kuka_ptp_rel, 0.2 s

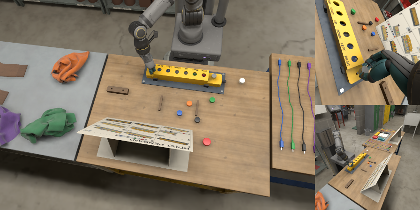R joints -13 5 -52 107 29 64 -79, 388 -167 87, -21 -10 -97, 85 47 -23, 16, tips 13 23 104, 20 52 105, 4 52 105. Torso joints 388. Base. Camera 956 25 1035, -37 -12 -92, -16 98 -7

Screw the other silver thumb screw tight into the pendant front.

PTP_REL {A1 0.66, A2 1.58, A3 -0.02, A4 -0.61, A5 0.75, A6 0.82, A7 -0.62}
GRIP(1.3)
